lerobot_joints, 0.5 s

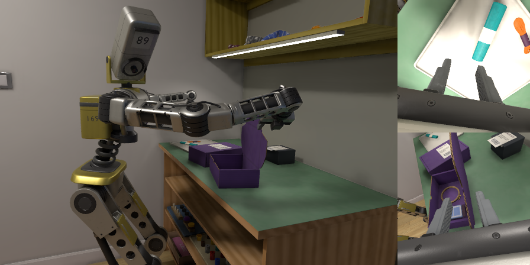R joints 85 26 -61 42 -55 93 -74, 583 -120 250, -10 84 -53, 99 11 -2, 40. L joints 114 103 -105 92 86 -98 -43, 286 584 121, 0 -1 -100, 54 84 -1, 42. Torso joints 360. Base. Camera 325 -1144 400, 1 99 -17, 100 0 2
{"right_j1.pos": 84.9, "right_j2.pos": 26.1, "right_j3.pos": -61.3, "right_j4.pos": 42.5, "right_j5.pos": -55.3, "right_j6.pos": 92.7, "right_j7.pos": -73.9, "right_grip.pos": 36, "left_j1.pos": 113.7, "left_j2.pos": 103.0, "left_j3.pos": -105.0, "left_j4.pos": 92.5, "left_j5.pos": 85.8, "left_j6.pos": -98.2, "left_j7.pos": -42.8, "left_grip.pos": 38, "t1.pos": 359.9, "forward.pos": 0.0, "left.pos": 0.0, "turn_left.pos": 0.0}

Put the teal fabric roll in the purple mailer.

{"right_j1.pos": 84.9, "right_j2.pos": 26.1, "right_j3.pos": -61.3, "right_j4.pos": 42.4, "right_j5.pos": -55.3, "right_j6.pos": 92.7, "right_j7.pos": -73.9, "right_grip.pos": 36, "left_j1.pos": 115.9, "left_j2.pos": 101.6, "left_j3.pos": -106.4, "left_j4.pos": 76.7, "left_j5.pos": 83.1, "left_j6.pos": -97.7, "left_j7.pos": -61.6, "left_grip.pos": 38, "t1.pos": 360.2, "forward.pos": 0.0, "left.pos": 0.0, "turn_left.pos": 0.0}
